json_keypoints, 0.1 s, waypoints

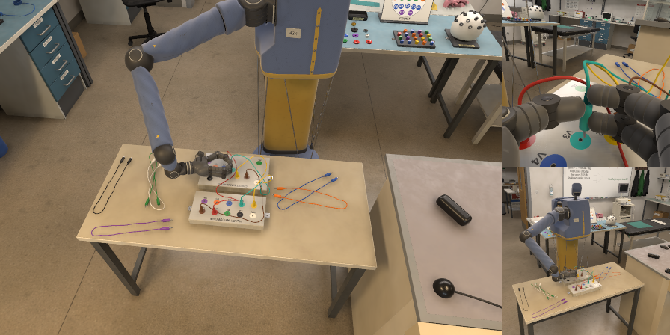R 591 -337 95, -30 94 -14, 95 31 5, 1, tips 0 -13 159, 15 10 160, -15 13 161. Base. Camera 1591 -227 1249, -64 -1 -77, -1 100 0
{"arm": {"points": [627.3, -449.8, 111.4, 580.9, -340.0, 94.0, 601.1, -333.3, 95.0], "thumb": [0.0, -12.5, 159.3], "index": [15.2, 10.0, 160.1], "middle": [-15.2, 12.6, 160.9]}, "base": [0.0, 0.0, 0.000]}

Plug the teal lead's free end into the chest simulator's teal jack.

{"arm": {"points": [624.8, -444.9, 101.6, 578.4, -335.0, 85.0, 597.4, -328.8, 85.2], "thumb": [0.0, 11.5, 140.3], "index": [15.2, -9.0, 147.1], "middle": [-15.2, -10.4, 146.9]}}
